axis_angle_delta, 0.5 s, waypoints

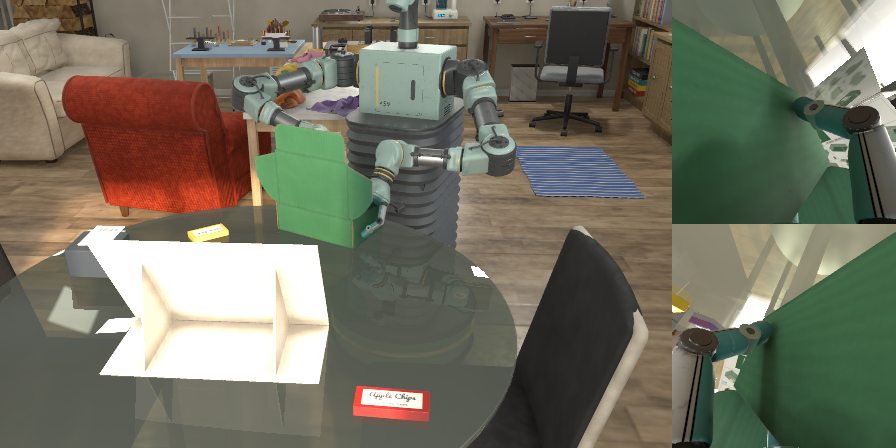R 549 -144 32, 67 -2 -74, 3 100 0, 6, tips 0 -20 144, -2 0 144, -11 0 141. L 581 77 31, 69 -13 -72, 20 98 1, 5, tips 0 17 146, 6 -4 146, -6 -3 146. Base. Camera 2006 712 762, -82 -40 -41, -44 90 -2

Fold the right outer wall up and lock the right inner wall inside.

right position: 0.2 0.0 -2.9; rotation: 0.00 -0.98 -0.18 4.7; gripper: 0.4; thumb: 0.0 0.6 -0.2; index: -1.1 -0.7 -0.7; middle: 0.9 0.1 -0.2
left position: 0.0 -0.1 -0.9; rotation: -0.29 -0.95 0.07 3.5; gripper: 0.0; thumb: 0.0 -1.0 -0.4; index: -1.2 0.7 -0.8; middle: 1.3 0.7 -0.7
base: 0.0 0.0 0.0
